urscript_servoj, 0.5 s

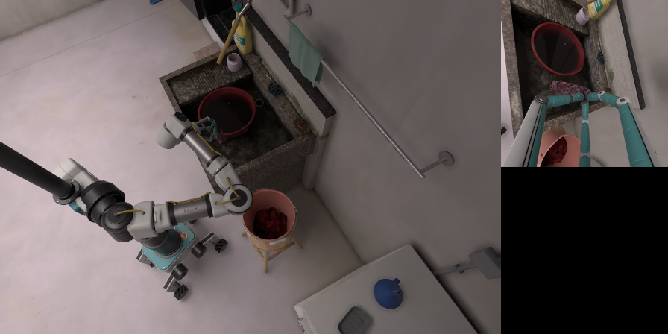R joints 79 41 -70 128 -134 94 -47, 551 -67 1094, 70 5 -71, 42 -84 35, 2, tips 0 -7 198, 6 5 200, -6 5 198. Torso joints 418. Base. Camera 160 -750 2230, 27 33 -90, 65 -76 -9
servoj([1.3850, 0.7178, -1.2294, 2.2256, -2.3324, 1.6472, -0.8211])
rq_move(251)
set_thumb([0.000, -0.007, 0.198])
set_index([0.006, 0.005, 0.200])
set_middle([-0.006, 0.005, 0.198])
set_torso([0.418])
set_base([0.000, 0.000, 0.0000])

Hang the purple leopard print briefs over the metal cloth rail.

servoj([1.3872, 0.7067, -1.2320, 2.2210, -2.3351, 1.6538, -0.8188])
rq_move(152)
set_thumb([0.000, 0.030, 0.178])
set_index([-0.043, -0.024, 0.165])
set_middle([0.040, -0.023, 0.166])
set_base([-0.056, -0.108, 0.0211])
